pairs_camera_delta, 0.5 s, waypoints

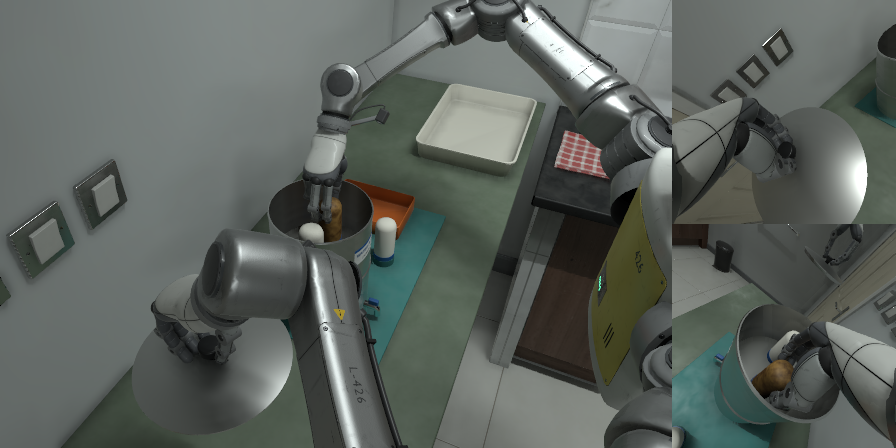R -13 -37 1074, 0 75 67, -37 62 -69, 49, tips 13 18 134, 26 83 136, 7 83 135, -11 43 71. L -158 152 674, -1 76 65, 83 37 -42, 22, tips 15 -30 134, 25 -69 135, 7 -68 136, -11 -63 131. Base. Camera 1775, 1 -76 -65

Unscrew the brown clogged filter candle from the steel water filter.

R: position x=+0 y=+0 z=-2 rotation rx=-0.9 ry=+9.9 rz=+9.8 grip=-22 thumb thumb_x=+1 thumb_y=+19 thumb_z=-3 index index_x=-1 index_y=-10 index_z=-1 middle middle_x=+0 middle_y=-10 middle_z=-2 ring ring_x=+0 ring_y=+1 ring_z=-2 | L: position x=+0 y=+0 z=-1 rotation rx=-0.1 ry=+0.0 rz=+0.0 grip=-14 thumb thumb_x=+0 thumb_y=-18 thumb_z=-5 index index_x=-2 index_y=+12 index_z=-4 middle middle_x=+0 middle_y=+7 middle_z=-3 ring ring_x=+0 ring_y=-1 ring_z=+0 | base forward=+0 left=+0 turn_left=+0.0
